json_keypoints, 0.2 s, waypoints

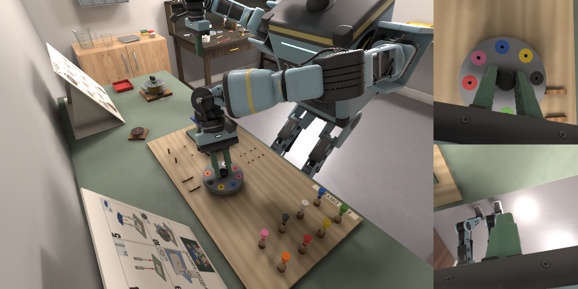R 407 -300 233, 0 0 -100, -2 -100 0, 0. L 609 157 54, 11 48 -87, 98 -20 1, 24. Base. Camera 856 522 522, -41 -65 -64, -83 55 -3
{"right": {"points": [407.2, -300.2, 352.7, 407.5, -290.2, 232.7, 407.0, -310.2, 232.7]}, "left": {"points": [595.7, 98.5, 157.8, 630.6, 152.1, 53.9, 587.1, 161.2, 53.5]}, "base": [0.0, 0.0, 0.000]}

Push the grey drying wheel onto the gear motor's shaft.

{"right": {"points": [428.5, -267.6, 351.5, 427.0, -257.7, 231.5, 430.1, -277.4, 231.5]}, "left": {"points": [588.8, 97.0, 195.1, 617.1, 151.9, 91.7, 596.6, 154.8, 89.7]}, "base": [0.2, 0.0, 0.000]}
